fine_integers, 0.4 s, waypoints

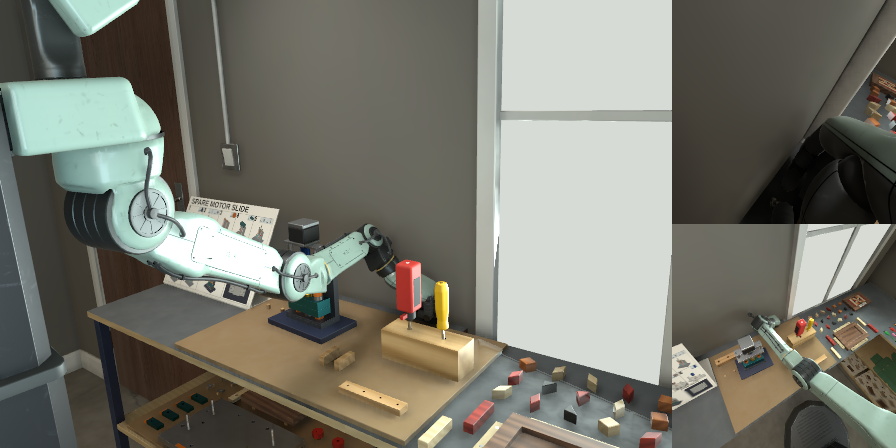R 856 79 11, 22 7 -97, 33 -95 0, 5, tips 22 39 129, 24 74 130, 8 52 90, -13 49 80. Base. Camera -233 -786 641, 66 71 -26, 72 -69 -6
85575,7903,1090,-30431,-5096,-3597,494,2174,3894,12898,2429,7352,13023,780,5245,8982,-1337,4859,7976,0,0,0

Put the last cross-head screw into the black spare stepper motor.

85573,7926,-133,-30429,-5095,-3590,536,2162,3888,12898,2422,7371,13032,778,5247,9047,-1362,4852,8034,1,0,5
